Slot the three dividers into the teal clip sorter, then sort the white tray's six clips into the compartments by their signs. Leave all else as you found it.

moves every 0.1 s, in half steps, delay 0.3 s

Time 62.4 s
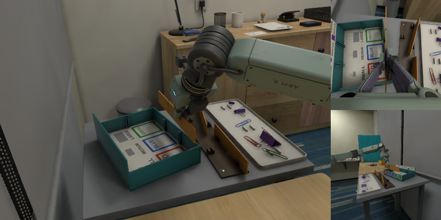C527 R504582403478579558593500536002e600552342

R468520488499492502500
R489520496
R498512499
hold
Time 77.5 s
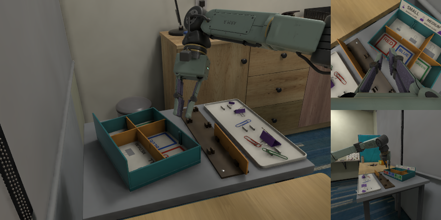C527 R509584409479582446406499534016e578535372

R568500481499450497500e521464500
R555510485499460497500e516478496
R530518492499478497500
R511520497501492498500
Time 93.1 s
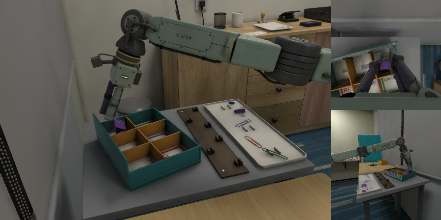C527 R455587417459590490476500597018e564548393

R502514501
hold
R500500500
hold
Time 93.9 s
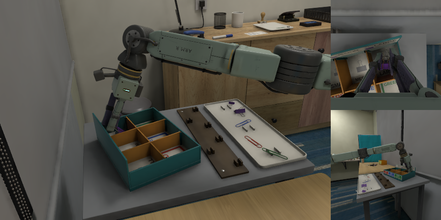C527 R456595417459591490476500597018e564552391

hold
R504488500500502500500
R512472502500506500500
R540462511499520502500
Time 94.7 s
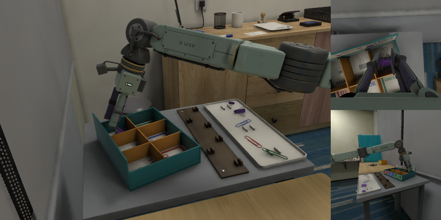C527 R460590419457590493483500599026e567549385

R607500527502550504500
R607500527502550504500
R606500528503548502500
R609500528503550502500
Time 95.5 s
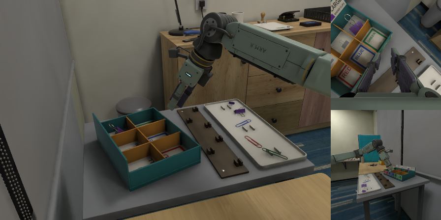C527 R504586430456586525551501586026e590553349

R609498528504550500500
R607498527506550501500
R607500527506550501500e521550484
R596504525504546500500e513548489
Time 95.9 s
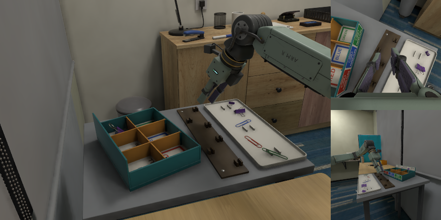C527 R525586436464585539575501566026e599560341

R581512523503538499500e507538495
R550518517504524498500e502528501
R520522509e498524503
R502518504e499512502
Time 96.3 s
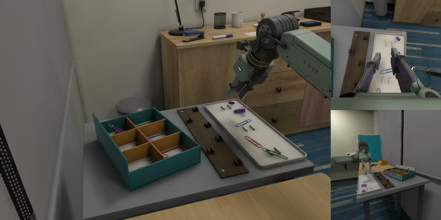C527 R550586442481582553595501531026e604569337

Re499502502
hold
hold
hold
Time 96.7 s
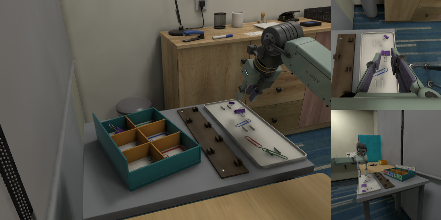C527 R557590445488582556598500521026e605574337

hold
R498512508
R497524514499502502500
R496536516
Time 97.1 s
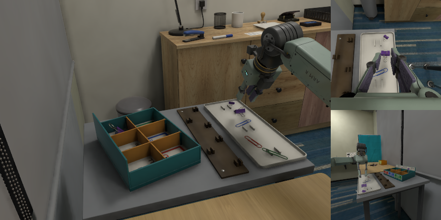C527 R557590445488582556598500521026e605574337

R497540514
R499534509
R501522503
R498512499
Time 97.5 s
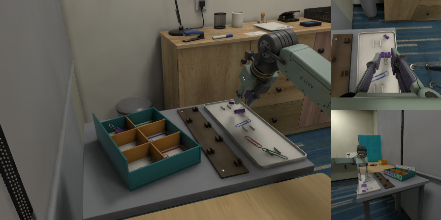C527 R556596448488582556598500520026e603576338

hold
hold
hold
R500498500500500500474
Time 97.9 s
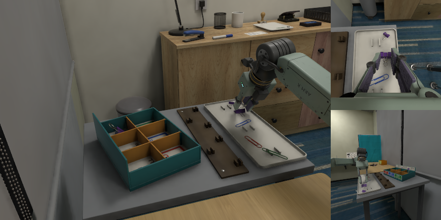C527 R556601448488582556598500520026e603578338

hold
hold
hold
hold
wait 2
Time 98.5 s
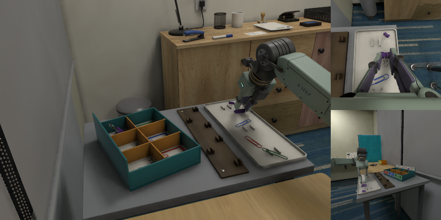C527 R556600448488582556598500520016e603578338

hold
R500492500
R500476500
R500456500
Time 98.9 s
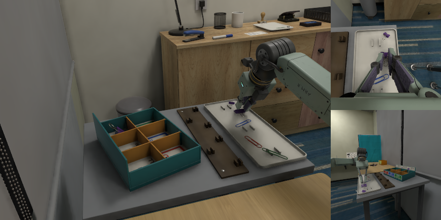C527 R556600448488582556598500520011e603578338

R500438500
R502438501
R502456501
R500478500
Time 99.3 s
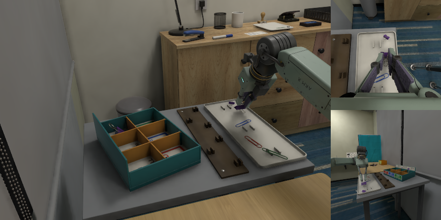C527 R556597448488582556598500520011e602575338

R500492500
hold
hold
R482500492500492500500
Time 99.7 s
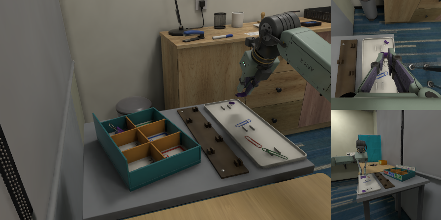C527 R556585448488582556598500520011e601569339

R463500481500484500500
R437500466500474500500
R414500453500462500500
R404500447500456500500
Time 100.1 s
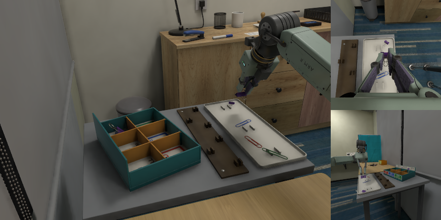C527 R554585448487582556597500523011e601569339

R400498445499456502500
R399498447499456502500
R399498447499456502500e488482509
R404500447499456502500
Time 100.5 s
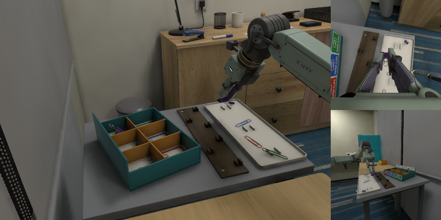C527 R538585438474582551589500546011e603566338

R400500445499454502500
R399498447499456502500
R403498449501458503500
R400498445501454503500
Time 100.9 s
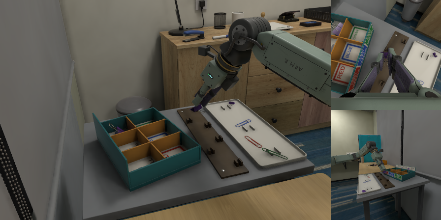C527 R519585428461582542573500569011e601562339

R400498445499454502500
R404500447499456502500
R404504447499456502500
R411520451499460502500
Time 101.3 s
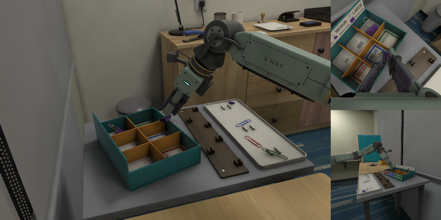C527 R495585414448582525543500590011e595557344

R423534461499466502500
R450548474499478502500
R476552489499490502500
R493544496
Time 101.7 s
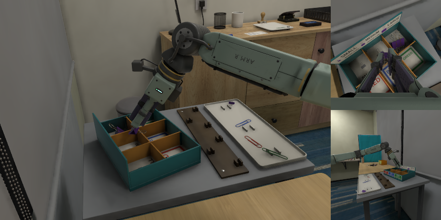C527 R477585404444582509516500599011e586554353

R500532500
R500516500
hold
hold
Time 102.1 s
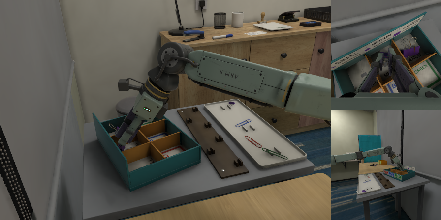C527 R468596399442582501502500600011e582558356

R502500501500498500510
R502500501500498500508
hold
hold
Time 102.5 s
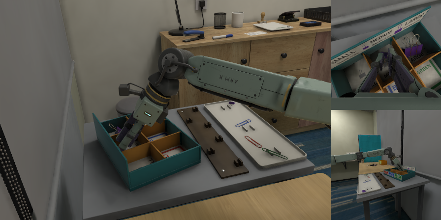C527 R468598399442582501502500600011e582559356

R500496500
R500484500500502500500
R504466505501504498500
R523450520499516497500
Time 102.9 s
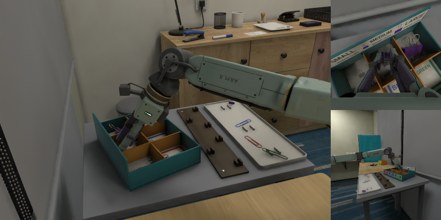C527 R468598399442582500501500600019e582559356

R547444539500532496500
R565462551499544495500
R575484562497552494500
R580498566498556492500e515518481
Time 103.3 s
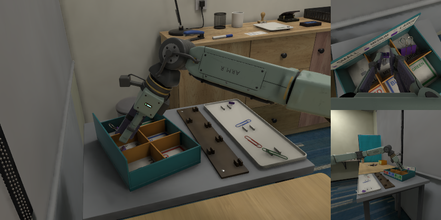C527 R470592401443582504507500600019e583556355

R582500566498558492500e511522485
R582502566498558492500e505520491
R582502566495558493500e498514499
R582502566495556493500
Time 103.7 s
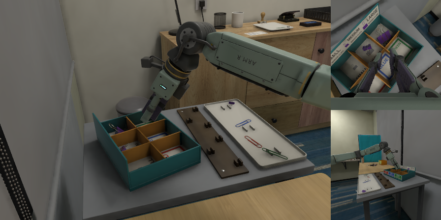C527 R485586414452585522543501591019e588556351

R584502567494556494500
R582500566494556494500
R583502564494556494500
R583502564493558496500
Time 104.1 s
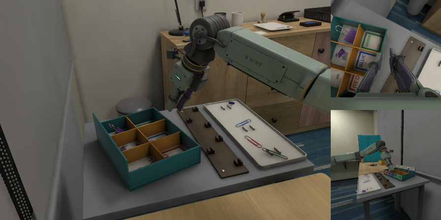C527 R501586426466587535572501569019e588559350

R582502563493558496500
R582502566493556496500
R581500565492554498500
R580500562493556500500
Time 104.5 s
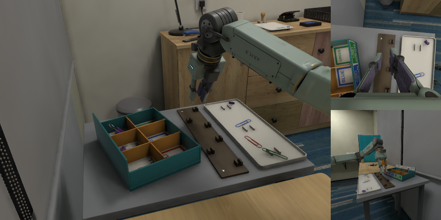C527 R521586442487590541596501528019e585560352

R580502562493556500500
R569508553496548500500
R555512541496538500500
R533520523497522501500
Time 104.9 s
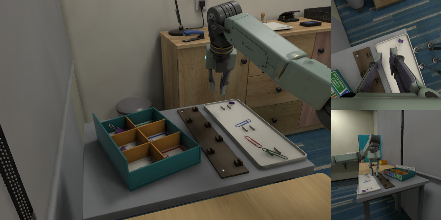C527 R538586456504593537599501486019e579559360

R509522508
R500514500
hold
hold
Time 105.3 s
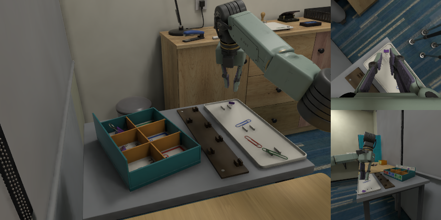C527 R550589465513594531591500459019e574560366

R502514504
R503530506
R504542509
R504546509
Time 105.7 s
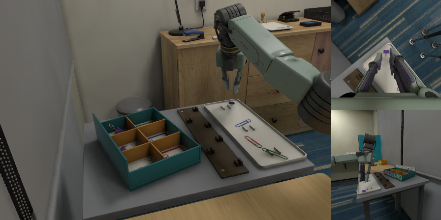C527 R550591465513594531591500459019e574561366

R504538505
R502526501
R500512500
hold
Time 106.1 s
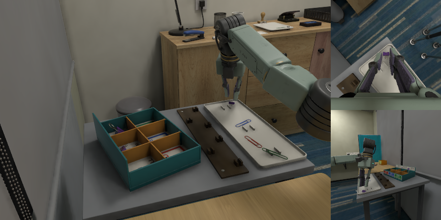C527 R551599467514594531591500459019e574565366

hold
hold
R500500500501500498481
hold
hold
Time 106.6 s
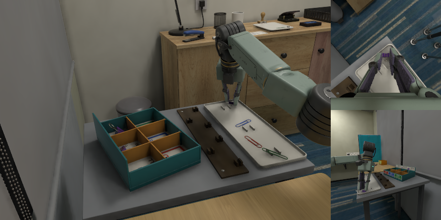C527 R551603467514594531591500459019e574567366

hold
hold
hold
hold
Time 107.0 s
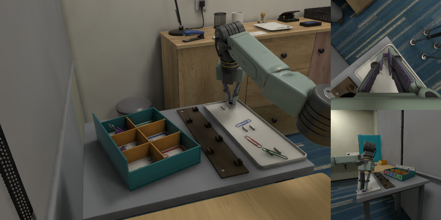C527 R551603467514594532591500459008e574567366

hold
R500490500
R500474500
R500456500
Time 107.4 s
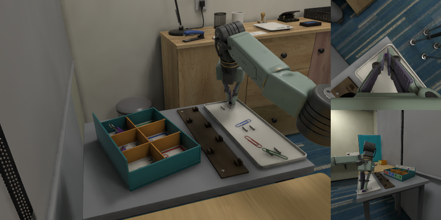C527 R551603467514594532591500459006e574567366

R500440500
R500442500
R500458500
R500478500
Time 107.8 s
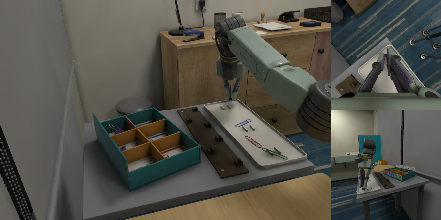C527 R551597467514594532591500459006e574564366

R500492500
R500498500
hold
hold
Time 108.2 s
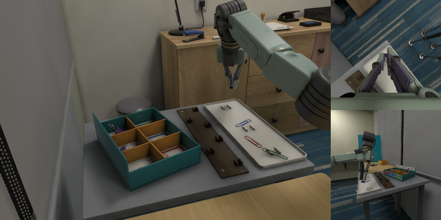C527 R551588467514594532591500459006e573559368

R487500486500494500500
R472500468500484500500
R451500444500474500500
R435500428499466502500e528506459
R429500418497460501500
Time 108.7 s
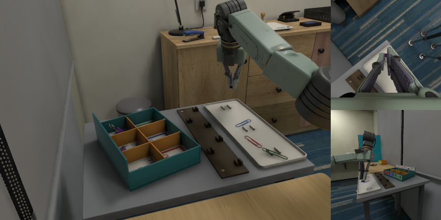C527 R550587466514594532592500461006e574559367

R427500414498458499500
R426500416500458500500
R428500417499458502500
R428500417499460502500
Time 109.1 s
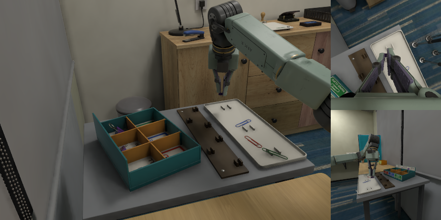C527 R538587451506594534599500484006e580560358

R427500414499460502500
R425500413499458502500
R426498416499458502500
R428500417500460500500
